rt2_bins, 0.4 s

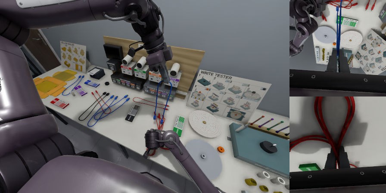R 383 60 19, 44 -3 -90, 7 100 0, 6. L 459 85 417, 4 -44 -90, 100 8 0, 3. Base. Head 24 46. Camera 128 34 654, 63 28 -72, 41 -91 0

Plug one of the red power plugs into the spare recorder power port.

0 128 128 128 128 128 128 241 128 128 128 128 128 128 255 128 128 128 128 128
